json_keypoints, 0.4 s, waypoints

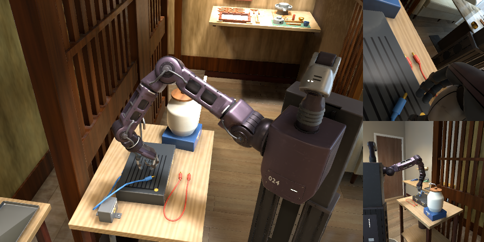R 207 -490 138, 13 -3 -99, -82 55 -12, 24, tips 13 21 104, 20 58 105, 5 58 105, -8 34 55, -18 33 50. Base. Camera 847 176 980, -65 -51 -57, -63 78 2
{"arm": {"points": [192.1, -486.4, 257.1, 225.4, -502.0, 140.7, 189.0, -477.5, 135.4], "thumb": [12.7, 20.9, 104.3], "index": [19.5, 57.8, 105.1], "middle": [5.4, 57.6, 105.2], "ring": [-8.2, 33.8, 55.4], "little": [-18.0, 33.2, 49.9]}, "base": [0.0, 0.0, 0.000]}

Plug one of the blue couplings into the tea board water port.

{"arm": {"points": [201.2, -484.9, 255.2, 220.5, -511.3, 137.7, 198.5, -473.4, 133.8], "thumb": [12.2, 20.8, 104.0], "index": [19.5, 58.6, 105.5], "middle": [5.4, 57.0, 105.2], "ring": [-8.2, 33.9, 55.5], "little": [-17.8, 33.2, 50.0]}, "base": [-0.1, -0.1, 0.000]}
